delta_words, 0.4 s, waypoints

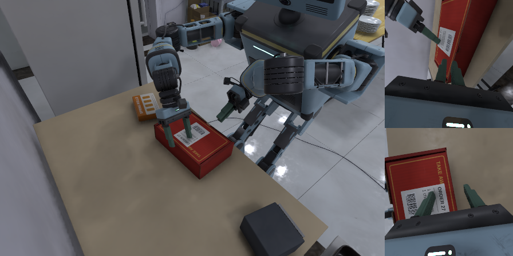R -21 586 544, 25 86 -45, -72 -14 -67, 70. L 127 577 651, -66 45 -60, 34 89 30, 12. Base. Camera 684, 2 70 72, 100 -3 0

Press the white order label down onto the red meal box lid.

R right 20 down 5 away 20 tipaway 0 L right 11 up 3 near 3 tipaway 2 tipright 2 B500500500
